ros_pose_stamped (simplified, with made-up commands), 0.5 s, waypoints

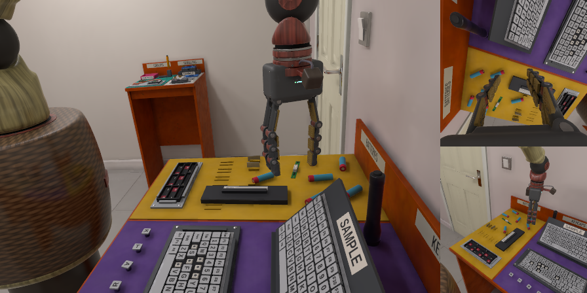R 591 -328 126, -1 0 -100, -100 5 1, 66. Camera 346 -828 394, 20 90 -39, 96 -25 -11
pose: {position: {x: 0.5914, y: -0.3275, z: 0.1262}, orientation: {x: 0.689, y: -0.725, z: -0.004, w: 0.006}}
gripper: {position: 0.0657}

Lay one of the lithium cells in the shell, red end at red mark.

pose: {position: {x: 0.6590, y: -0.3049, z: 0.0726}, orientation: {x: 0.805, y: -0.593, z: 0.004, w: 0.000}}
